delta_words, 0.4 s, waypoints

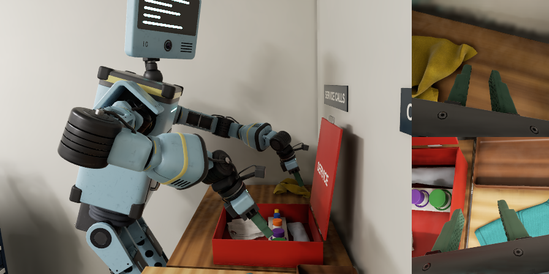R 128 367 780, 58 81 7, 8 2 -100, 49. L 388 441 1364, 41 91 6, -14 13 -98, 27. Base. Camera 1285, -1 16 99, 100 6 0

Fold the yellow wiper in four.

R right 0 L right 41 down 64 away 18 tipnear 7 ccw 6 tipleft 5 B500500500
